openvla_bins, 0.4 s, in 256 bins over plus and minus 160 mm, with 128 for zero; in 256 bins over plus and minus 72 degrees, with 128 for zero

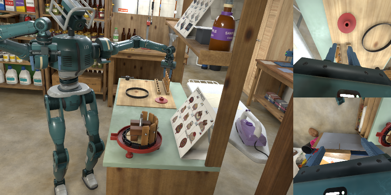R -495 -147 1171, -10 91 41, 94 -5 34, 110. L 161 -168 1853, -7 88 47, -96 -19 22, 33. Base. Camera 798, 9 -91 -41

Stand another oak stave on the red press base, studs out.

128 128 128 128 128 128 255 151 106 202 124 104 118 84 128 128 128
